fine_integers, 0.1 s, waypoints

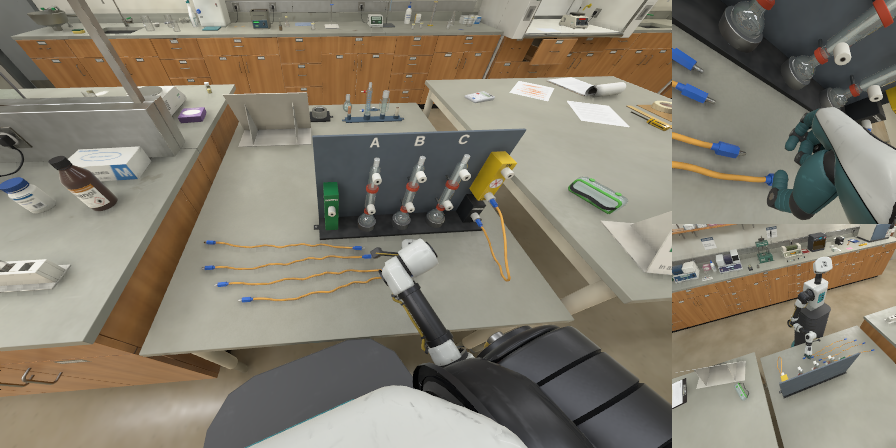R 351 -378 57, -10 -13 -99, 84 -53 -1, 14, tips 17 27 107, 17 68 107, 6 43 74, -10 41 66, -21 39 60. Base. Head -19 49. Camera 75 -30 708, 61 -22 -77, -33 -94 0
35147,-37809,5690,26840,14790,-2302,1396,1671,2660,10667,1727,6793,10733,619,4319,7426,-989,4050,6608,-2138,3930,5971,0,0,0,-3364,8491

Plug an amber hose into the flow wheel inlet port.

34546,-38211,5802,25062,15830,-3331,1416,1676,2564,10593,1728,6857,10722,620,4322,7392,-989,4049,6615,-2093,3845,5895,52,19,-6,-3500,8491
